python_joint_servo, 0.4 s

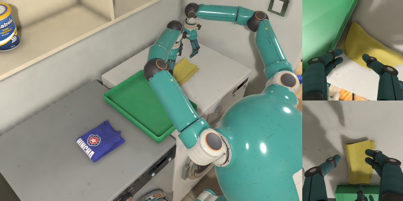R joints 139 63 -97 77 112 -89 -145, 611 -210 94, 4 1 -100, -99 -10 -4, 60, tips 0 -39 145, 12 38 146, -12 39 147. L joints 144 30 -95 65 -63 89 5, 556 -45 84, 0 4 -100, 54 -84 -3, 47, tips 0 33 145, 12 -32 146, -12 -32 146. Torso joints 336. Base. Camera -213 726 1003, 53 -44 -72, -65 -76 -1
right.servo_j([2.425, 1.108, -1.693, 1.336, 1.951, -1.548, -2.537])
right.gripper.move(0.060)
right.move_thumb(0.000, -0.039, 0.145)
right.move_index(0.012, 0.038, 0.146)
right.move_middle(-0.012, 0.039, 0.147)
left.servo_j([2.505, 0.521, -1.655, 1.126, -1.099, 1.559, 0.083])
left.gripper.move(0.047)
left.move_thumb(0.000, 0.033, 0.145)
left.move_index(0.012, -0.032, 0.146)
left.move_middle(-0.012, -0.032, 0.146)
torso.move(0.336)
base.move(0.000, 0.000, 0.000)

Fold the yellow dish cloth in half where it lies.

right.gripper.move(0.061)
left.servo_j([2.516, 0.518, -1.655, 1.101, -1.085, 1.570, 0.140])
left.move_thumb(0.000, 0.032, 0.145)
